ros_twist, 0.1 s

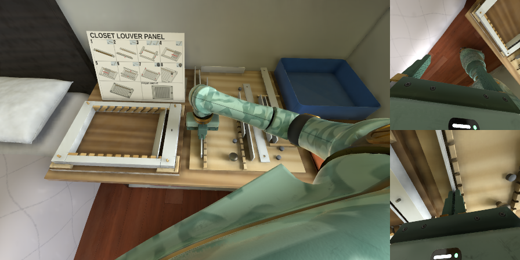R 414 -221 832, 0 0 -100, -49 -87 0, 4. L 392 413 1248, 0 0 -100, 0 -100 0, 110. Base. Head -28 56. Camera 118 -33 1393, 49 -26 -83, -47 -88 0

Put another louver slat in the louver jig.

right_twist: {linear: {x: 0.001, y: 0.000, z: 0.137}, angular: {x: 0.00, y: 0.00, z: 0.00}}
right_gripper: {position: 0.000}
left_twist: {linear: {x: 0.000, y: 0.000, z: 0.000}, angular: {x: 0.00, y: 0.00, z: 0.00}}
left_gripper: {position: 0.110}
cmd_vel: {linear: {x: 0.000, y: 0.000}, angular: {z: 0.00}}
head: {pan: 0.00, tilt: 0.00}
